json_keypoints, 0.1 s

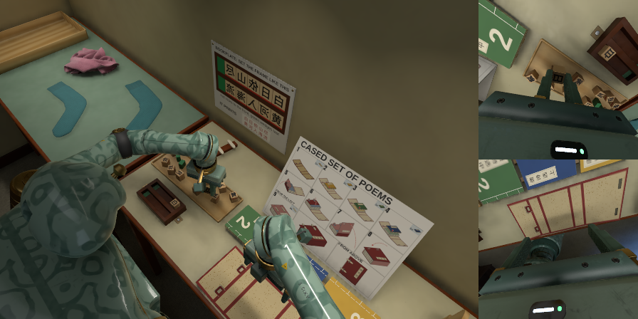R 383 -230 214, -1 0 -100, -1 -100 0, 110. L 491 119 103, 0 0 -100, -40 92 0, 23. Base. Camera 133 -392 994, 45 46 -77, 72 -69 1
{"right": {"points": [384.8, -230.5, 334.4, 383.7, -165.3, 214.5, 382.5, -295.3, 214.3]}, "left": {"points": [490.9, 119.2, 223.3, 482.1, 138.7, 103.3, 499.3, 99.5, 103.3]}, "base": [0.0, 0.0, 0.000]}

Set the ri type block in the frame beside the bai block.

{"right": {"points": [384.9, -230.4, 334.6, 383.8, -165.2, 214.7, 382.6, -295.2, 214.6]}, "left": {"points": [471.8, 142.3, 222.7, 471.4, 159.9, 102.8, 470.0, 126.1, 102.7]}, "base": [0.0, 0.1, 0.000]}
